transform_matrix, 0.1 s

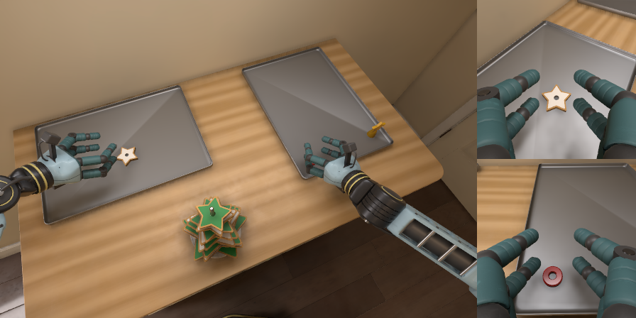R 663 -47 58, 79 42 -44, 47 -88 0, 37, tips 19 -26 131, 19 26 131, -19 27 132, -19 -27 131. L 580 481 105, 76 -41 -50, -47 -88 0, 35, tips 19 26 131, 19 -26 131, -19 -29 131, -19 28 132. Base. Camera 302 151 668, 45 1 -89, 9 -100 4
right matrix: 0.385 0.470 0.794 0.663 0.210 -0.883 0.421 -0.047 0.899 0.004 -0.439 0.058; gripper: 0.037; thumb: 0.019 -0.026 0.131; index: 0.019 0.026 0.131; middle: -0.019 0.027 0.132; ring: -0.019 -0.027 0.131
left matrix: 0.441 -0.470 0.765 0.580 -0.232 -0.882 -0.409 0.481 0.867 0.003 -0.498 0.105; gripper: 0.035; thumb: 0.019 0.026 0.131; index: 0.019 -0.026 0.131; middle: -0.019 -0.029 0.131; ring: -0.019 0.028 0.132
base: 0.000 0.000 0.000

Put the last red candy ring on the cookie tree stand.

right matrix: 0.373 0.521 0.768 0.659 0.233 -0.854 0.466 -0.045 0.898 0.005 -0.440 0.051; gripper: 0.035; thumb: 0.019 -0.026 0.132; middle: -0.019 0.026 0.132
left matrix: 0.441 -0.470 0.764 0.580 -0.232 -0.882 -0.409 0.481 0.867 0.003 -0.498 0.104; thumb: 0.019 0.025 0.131; middle: -0.019 -0.028 0.132
